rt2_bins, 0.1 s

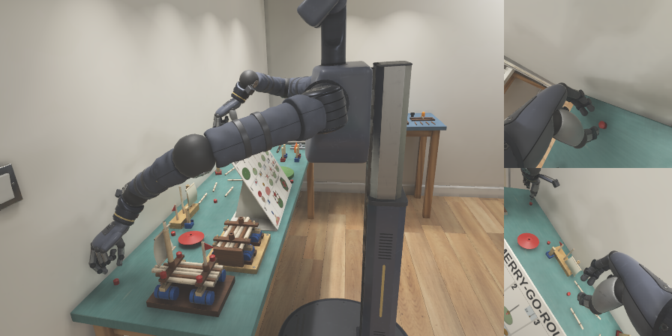R 450 -149 313, 0 0 -100, 90 43 0, 20, tips 16 30 124, 24 64 126, 7 64 125, -10 40 66, -22 39 59. L 657 372 65, 0 0 -100, -62 -78 0, 27, tips 15 -26 124, 24 -68 125, 6 -68 125, -10 -40 66, -21 -39 60. Base. Camera 31 1064 620, 25 -91 -33, -97 -24 -7

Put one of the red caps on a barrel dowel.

0 128 128 128 128 128 128 203 128 128 128 128 128 128 128 128 128 128 128 128 128 128 128 127 128 122 128 128 128 184 128 128 128 128 128 128 128 128 128 128 128 128 128 128 128 128 128 128
